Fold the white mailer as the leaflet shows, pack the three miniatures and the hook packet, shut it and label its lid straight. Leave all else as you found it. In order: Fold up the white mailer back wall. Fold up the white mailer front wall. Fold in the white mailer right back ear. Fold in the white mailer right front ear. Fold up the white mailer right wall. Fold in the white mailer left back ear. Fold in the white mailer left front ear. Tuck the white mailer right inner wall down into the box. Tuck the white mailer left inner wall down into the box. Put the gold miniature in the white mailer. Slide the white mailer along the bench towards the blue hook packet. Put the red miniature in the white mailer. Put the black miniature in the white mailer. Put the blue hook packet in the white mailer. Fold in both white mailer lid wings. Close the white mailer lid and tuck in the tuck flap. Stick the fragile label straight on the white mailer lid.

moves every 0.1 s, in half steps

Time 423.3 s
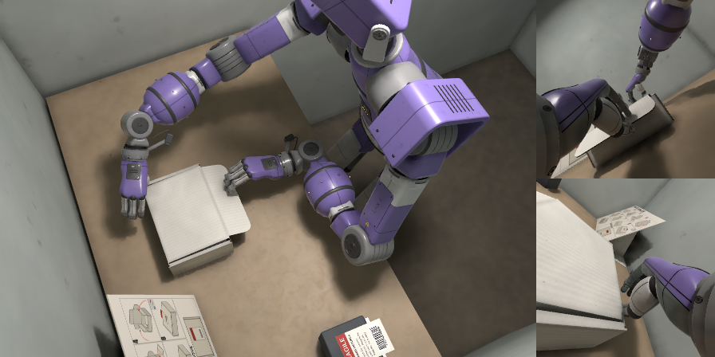C564 R418803380485594469506469405024t514527624i521566625m504566625r487567622e476758466 L477802399426562474558579520013t515471625i521441625m504444624r487441622e560780349

Rt506499500 L482456491500500503500t501490498
L483458490498500506500m500498502r500503500
L483460490497500508500t501487497i500503499m500500501r500505500e483490490
Rt507499500 L480462490496498512500t501483495i500507498m501503499e480490490
L474470488496498515500t501487495i500506498
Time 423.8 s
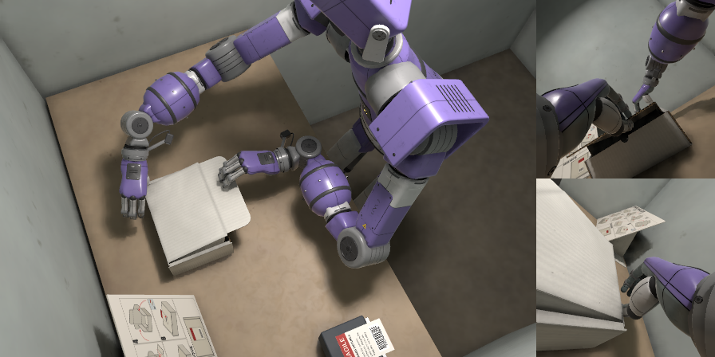C564 R418803380485594469506469405024t514527624i521566625m504566625r487567622e476758466 L474791397421555472552583518003t516462623i521444624m504444624r487445622e557778347

Rt506499501 L465482484496500515500t501491497i500503499r501503499
L458496479t500494498
L457506478502498494500
Rt507500500 L464510481506498485500
Lt500494498
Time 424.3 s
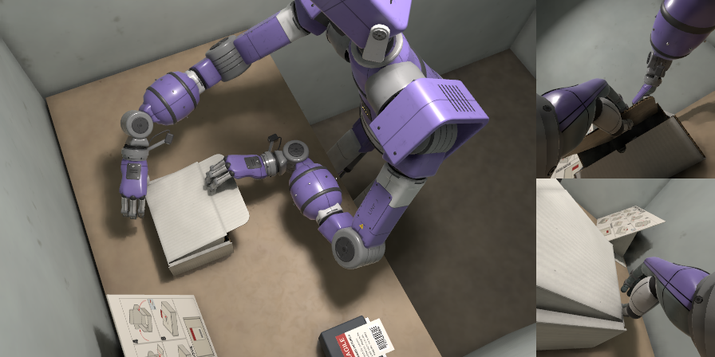C564 R418803380485594469506469405024t515527625i521566625m504566625r487567622e476758466 L466791394422556473553583518001t515461623i521445624m505445623r488447621e554777346

L489502492502500494500t501496499m499500501
Li500500501
L492502494501498498500t501497499
Lt500498500i500499500
L500500497t500499500i500499500m500499500r499500500
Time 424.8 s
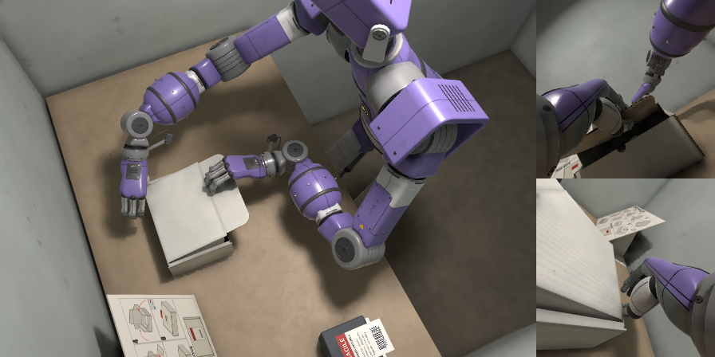C564 R418803380485594469506469405024t515527624i521566625m504566625r487567622e476758466 L466791394422557473554582518002t516462623i521444625m504445624r488447621e554777345

L514494501t500501500i500498500e504498495
L528492503t500501500m500499500e509500494
Rt503500500 L534490508i500499500e512502497
R500500500503498502500t501500500 L538492513t500497500i500501500r501502499
R497496498509492502500t499500500 L535494513t500493498i500503499m501502499
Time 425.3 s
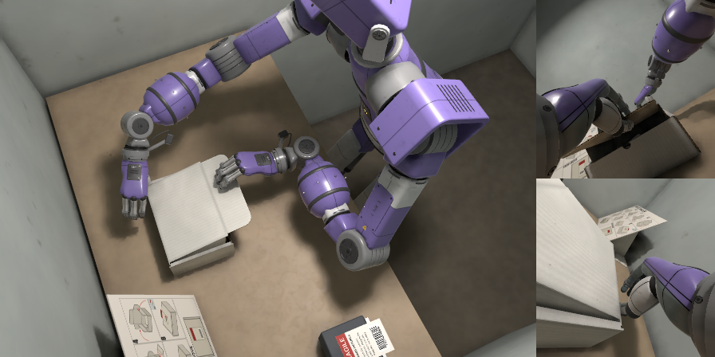C564 R419803380485594471507471404025t520527625i521566625m504566625r487567622e476758466 L474789396423557473554582519004t516462624i521443625m504443625r487445622e556777345

R498492496513486502500t498500500 L535498513
R501492496518482506500t496500500 L532504511501500498500t500497499
R502496497521478506500t496500500 L526512512502500497500t500499500
R504496495521478506500 L518524509501500496500i500500501
R505496496521480506500 L511536506501500496500e505506506
